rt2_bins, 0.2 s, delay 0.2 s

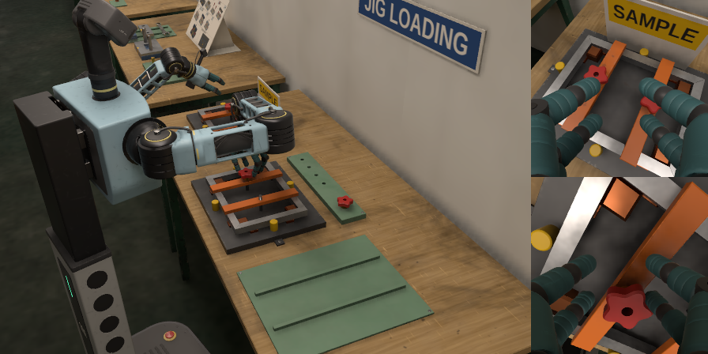R 439 -37 81, -1 0 -100, 31 -95 0, 40, tips 19 -27 131, 19 30 132, -19 30 131, -19 -31 132. L 556 330 205, 75 13 -65, 17 -99 0, 31, tips 19 24 131, 19 -24 131, -19 -24 131, -19 27 131. Base. Camera -355 -1258 966, 48 69 -54, 80 -59 -4

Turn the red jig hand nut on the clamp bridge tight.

0 122 118 128 128 128 128 162 128 128 128 128 128 128 128 129 128 128 128 128 128 128 128 128 128 128 184 128 128 128 128 128 128 128 128 128 128 128 128 128 128 128
